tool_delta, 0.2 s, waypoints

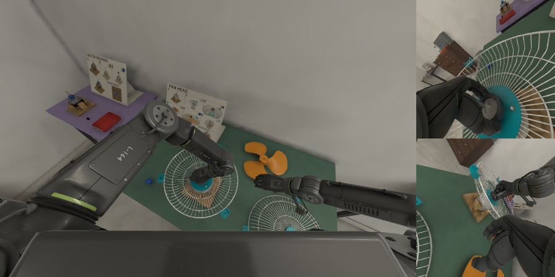R 250 637 186, 4 97 26, -97 -3 25, 46, tips 13 10 105, 17 69 105, 4 69 105, -11 69 102, -23 71 92. L -35 656 233, -1 100 0, 100 1 8, 51, tips 13 -6 105, 20 -70 106, 5 -70 106, -9 -36 47, -19 -35 43. Base. Head 0 54. Camera 789, 0 81 58, 100 0 0

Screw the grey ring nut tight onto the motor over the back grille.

R500500500500500500501t500500500i500500500m500500500r500500500l500500500 L500500500500500474502t500500500i500498500m500498500r500500500l500500500 B500500500 E501500
